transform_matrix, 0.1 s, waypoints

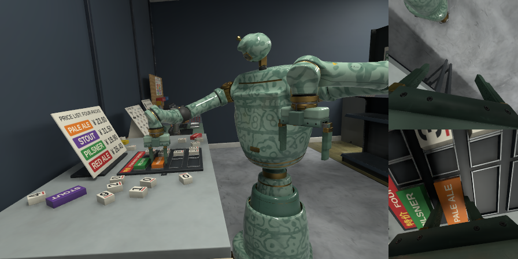R 595 -169 883, 0 1 -100, -83 56 0, 49. L 401 387 1002, 0 -1 -100, 0 100 -1, 110. Base. Camera 968 714 1188, -54 -83 -18, -83 55 -7
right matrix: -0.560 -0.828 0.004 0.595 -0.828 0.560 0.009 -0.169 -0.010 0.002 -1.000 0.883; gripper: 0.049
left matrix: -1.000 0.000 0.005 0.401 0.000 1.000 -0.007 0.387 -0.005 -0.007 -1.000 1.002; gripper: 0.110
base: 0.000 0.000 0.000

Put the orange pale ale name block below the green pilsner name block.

right matrix: -0.558 -0.830 0.012 0.595 -0.829 0.558 0.017 -0.169 -0.020 -0.001 -1.000 0.881; gripper: 0.035
left matrix: -1.000 0.000 -0.001 0.402 0.000 1.000 0.000 0.386 0.001 0.000 -1.000 1.002
